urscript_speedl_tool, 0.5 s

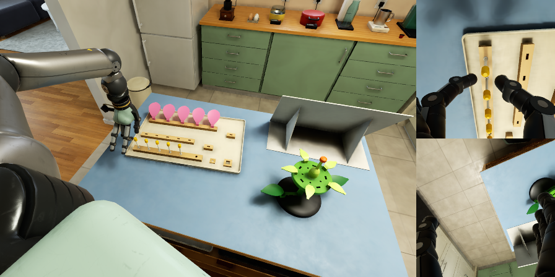R 540 235 54, 0 100 0, -83 0 55, 126, tips 0 -75 145, 23 74 147, 0 74 147, -23 74 147. L -305 607 575, 0 100 -1, 32 1 95, 23, tips 0 21 145, 23 -103 129, 0 -19 146, -23 -99 132. Base. Head 34 48. Camera 717, 0 74 67, 100 0 0

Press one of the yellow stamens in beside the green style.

speedl(in_tool([0.000, 0.000, 0.000, 0.00, 0.00, 0.00]), a=5) # right
rq_move(0) # right
set_thumb([0.000, 0.000, 0.000]) # right
set_index([0.000, 0.000, 0.000]) # right
set_middle([0.000, 0.000, 0.000]) # right
set_ring([0.000, 0.000, 0.000]) # right
speedl(in_tool([0.002, 0.000, 0.043, 0.00, 0.00, 0.00]), a=5) # left
rq_move(210) # left
set_thumb([0.000, 0.000, 0.000]) # left
set_index([0.000, 0.000, 0.000]) # left
set_middle([0.000, 0.000, 0.000]) # left
set_ring([0.000, 0.000, 0.000]) # left
set_base([0.000, 0.000, 0.000])
set_head([0.00, 0.00])
